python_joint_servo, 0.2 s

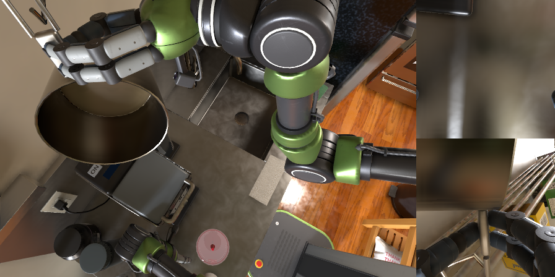R joints -12 51 111 1 -83 -77, 729 2 740, 63 78 -1, -74 60 30, 4, tips 0 -12 144, 12 9 146, -12 8 146. L joints 0 39 38 0 -116 0, 600 221 44, 0 0 -100, -100 0 0, 126, tips 0 75 145, 12 -74 147, -12 -74 147. Torso joints 816. Camera 513 70 929, 19 -29 -94, -86 -50 -2
right.servo_j([-0.201, 0.891, 1.932, 0.013, -1.446, -1.348])
right.gripper.move(0.004)
right.move_thumb(0.000, -0.012, 0.144)
right.move_index(0.012, 0.009, 0.146)
right.move_middle(-0.012, 0.008, 0.146)
left.servo_j([0.000, 0.674, 0.656, 0.000, -2.025, 0.000])
left.gripper.move(0.126)
left.move_thumb(0.000, 0.075, 0.145)
left.move_index(0.012, -0.074, 0.147)
left.move_middle(-0.012, -0.074, 0.147)
torso.move(0.816)

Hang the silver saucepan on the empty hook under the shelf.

right.servo_j([-0.177, 0.879, 1.912, 0.035, -1.411, -1.358])
right.gripper.move(0.000)
right.move_thumb(0.000, 0.014, 0.130)
right.move_index(0.012, -0.012, 0.136)
right.move_middle(-0.012, -0.015, 0.133)
left.servo_j([0.000, 0.672, 0.657, 0.000, -2.026, 0.000])
